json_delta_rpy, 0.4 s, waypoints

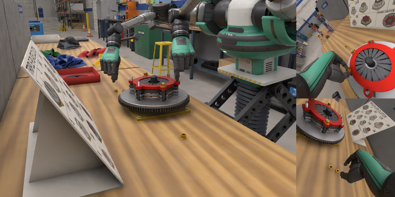R 532 -240 65, -1 0 -100, 50 87 0, 11, tips 15 29 125, 15 66 126, 6 44 74, -10 40 66, -21 39 59. L 376 40 123, 0 0 -100, -36 -93 1, 1, tips 15 -36 124, 16 -59 125, 7 -45 63, -10 -43 56, -22 -42 51. Base. Camera 796 820 342, -35 -88 -32, -93 37 -1

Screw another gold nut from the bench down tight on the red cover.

{"right": {"position": {"x": -0.2, "y": 0.1, "z": -5.9}, "rotation": {"roll": 0.2, "pitch": -0.4, "yaw": -0.5}, "grip": 0.11, "thumb": {"thumb_x": 0.2, "thumb_y": 0.1, "thumb_z": 0.0}, "index": {"index_x": 0.2, "index_y": -0.4, "index_z": -0.5}, "middle": {"middle_x": -0.1, "middle_y": 0.2, "middle_z": 0.2}, "ring": {"ring_x": 0.0, "ring_y": 0.0, "ring_z": -0.4}, "little": {"little_x": 0.2, "little_y": 0.0, "little_z": 0.0}}, "left": {"position": {"x": 0.2, "y": -0.1, "z": -2.4}, "rotation": {"roll": 0.1, "pitch": 0.0, "yaw": -3.4}, "grip": 0.00, "thumb": {"thumb_x": 1.4, "thumb_y": -13.3, "thumb_z": -4.5}, "index": {"index_x": 2.1, "index_y": 12.8, "index_z": -4.4}, "middle": {"middle_x": 0.0, "middle_y": -0.1, "middle_z": 0.0}, "ring": {"ring_x": -0.4, "ring_y": 0.5, "ring_z": 0.5}, "little": {"little_x": 1.2, "little_y": 1.8, "little_z": 1.5}}, "base": {"forward": 0.1, "left": 0.1, "turn_left": 0.0}}
